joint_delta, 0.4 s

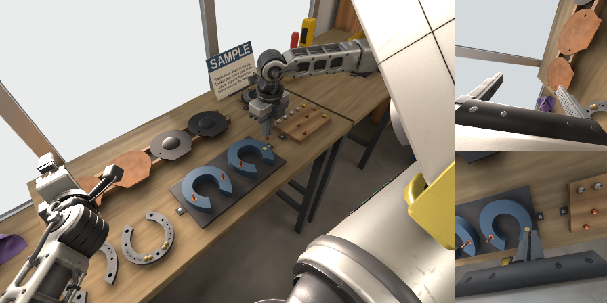R joints 91 34 -93 94 -89 88 -126, 468 -135 94, 0 0 -100, 11 -99 0, 3. L joints 54 86 -61 126 18 -48 -13, 514 372 199, 93 11 -34, -34 -4 -94, 110. Torso joints 403. Base. Camera 62 246 582, 60 -35 -72, -56 -83 -6

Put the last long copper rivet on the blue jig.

R487484494499488487514497 L500500500500500501500500 B500500500
